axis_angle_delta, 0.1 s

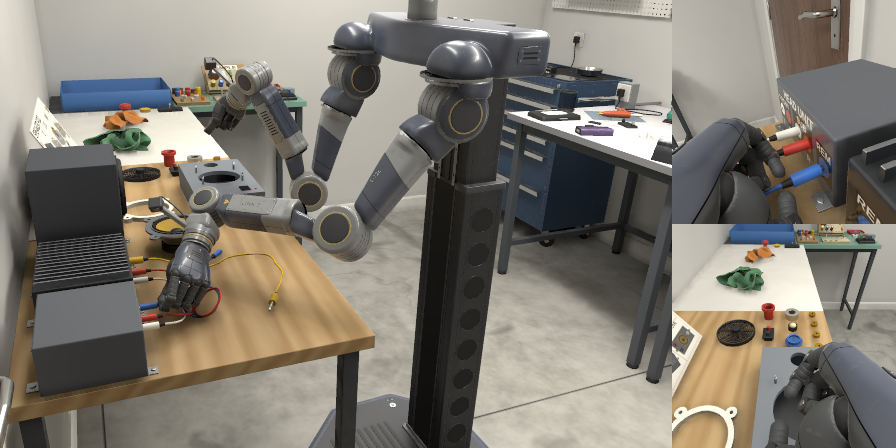R 396 -429 220, 54 -20 -82, -34 -94 0, 12, tips 18 28 107, 17 66 108, 6 44 74, -10 40 66, -21 39 60. L 614 111 28, 54 18 -82, -6 -97 -25, 6, tips 18 -32 106, 18 -62 108, 6 -44 74, -10 -41 65, -21 -39 60. Base. Camera 732 1141 613, -38 -84 -38, -91 40 3

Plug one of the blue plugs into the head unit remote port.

right position: 0.0 0.0 0.0; gripper: 1.3; thumb: 0.0 0.0 0.0; index: 0.0 0.0 0.0; middle: 0.0 0.0 0.0; ring: 0.0 0.0 0.0; little: 0.0 0.1 0.0
left position: 0.0 0.0 0.0; gripper: 0.2; thumb: 0.0 -0.3 0.0; index: 0.1 0.4 0.0; middle: 0.0 0.0 0.0; ring: 0.0 0.1 0.0; little: 0.0 0.0 0.0
base: 0.0 0.0 0.0
